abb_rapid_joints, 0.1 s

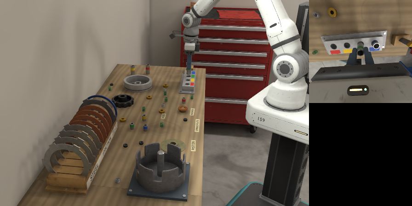R joints 94 27 110 0 43 -36, 27 -494 86, 0 -1 -100, -85 -53 0, 20. Torso joints 502. Base. Camera 1360 407 666, -69 -58 -44, -64 76 0
MoveAbsJ [93.8,26.6,110.2,-0.1,42.9,-35.7], vmax, fine, tool0;
g_MoveTo 20.3;
Set_torso [502.0];
Set_base [0.0,0.0,0.0];

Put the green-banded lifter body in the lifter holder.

MoveAbsJ [93.9,27.7,110.4,-0.1,41.6,-35.8], vmax, fine, tool0;
g_MoveTo 0.3;
